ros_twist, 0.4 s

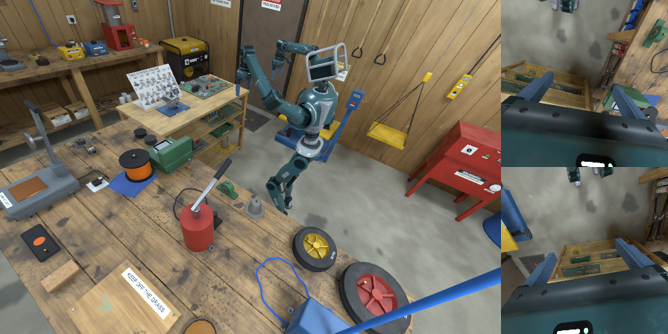R 401 -114 1308, 0 0 -100, 0 100 0, 110. L 391 357 1351, 0 0 -100, 0 100 0, 110. Base. Camera -218 1383 1887, 31 -65 -69, -84 -52 12

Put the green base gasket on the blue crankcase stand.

right_twist: {linear: {x: 0.000, y: 0.000, z: 0.000}, angular: {x: 0.00, y: 0.00, z: 0.00}}
right_gripper: {position: 0.110}
left_twist: {linear: {x: 0.000, y: 0.000, z: 0.000}, angular: {x: 0.00, y: 0.00, z: 0.00}}
left_gripper: {position: 0.110}
cmd_vel: {linear: {x: 0.079, y: -0.004}, angular: {z: 0.039}}
